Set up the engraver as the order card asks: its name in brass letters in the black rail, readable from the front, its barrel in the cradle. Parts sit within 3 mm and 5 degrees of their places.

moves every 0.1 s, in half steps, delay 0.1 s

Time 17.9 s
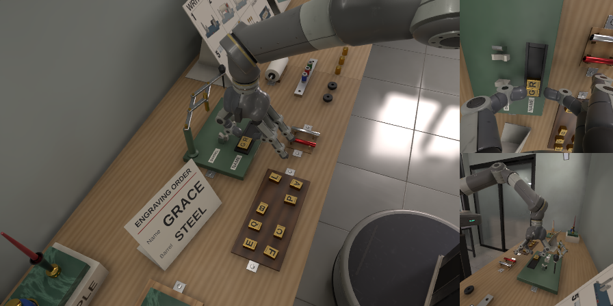C552 R505674396500600500597500476028t500472658i530613666m500524660r470614666e568551342

R530484467500418497500i500510492r500509492
R527498468501412498500t500501500r500510492
R525500469501412498500i500504496r500509492
R528498469500412497500i500502498r500508493
R527500470498412499500r500505496
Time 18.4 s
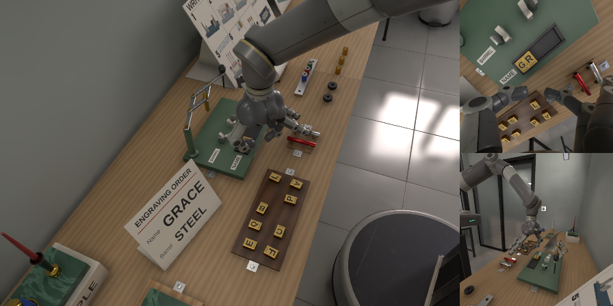C552 R513672387502600502583498556027t500474658i530623658m500524660r470622659e576539345

R527500470500412500500
R528500469501412498500
R527500468501412498500
R527500470500412500500
R527498470500412500500
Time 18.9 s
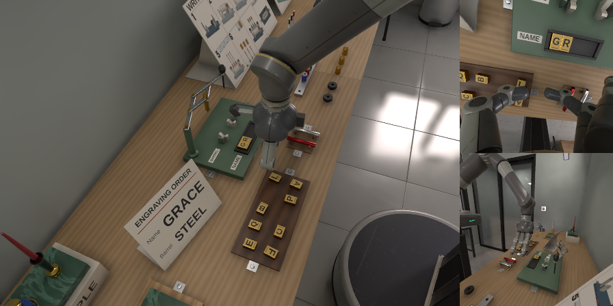C552 R520672379500600503511497599027t500474658i530625657m500524660r470625656e583531350

R527498470501412498500
R528500469501412498500
R528502469500414500500
R530506467500414500500
R533512463500418500500
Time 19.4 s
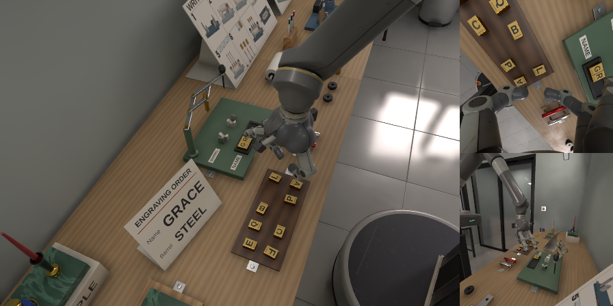C552 R528672370497600503432496573027t500474658i530625657m500524660r470625656e589525356

R530520467498438499500
R519528480498470499500
R508524491500492500500
hold
R501500498500500500500
